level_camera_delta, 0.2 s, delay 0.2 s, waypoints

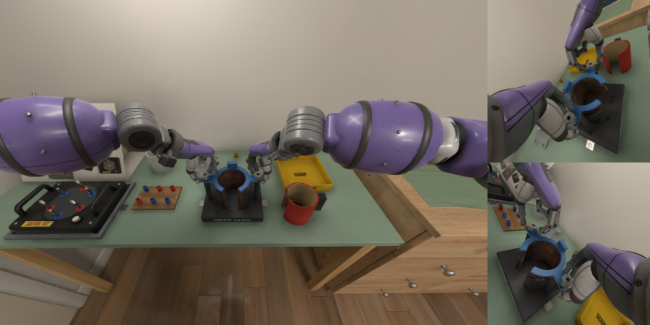R 45 352 339, 0 100 0, -50 1 87, 31, tips 15 24 124, 24 69 125, 6 69 125, -10 40 66. L -117 352 337, -1 100 -1, -68 -1 -74, 31, tips 15 -23 124, 23 -70 125, 6 -70 125, -10 -40 66. Base. Head 0 42. Camera 1303, 0 67 74, 100 0 0

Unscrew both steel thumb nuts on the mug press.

R499499501500579500499t500500500i500500500m500500500r500500500 L499500501500578499499t500500500i501500500m500501499r500500499 B500500500
